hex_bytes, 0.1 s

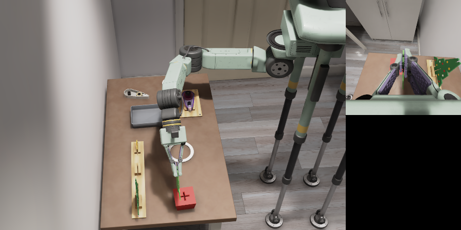R -3 1147 846, 11 63 -77, -99 0 -14, 2. Base. Camera 2108, -1 72 70, 100 2 0

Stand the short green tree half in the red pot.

8007BB84F800800800FEF800800800
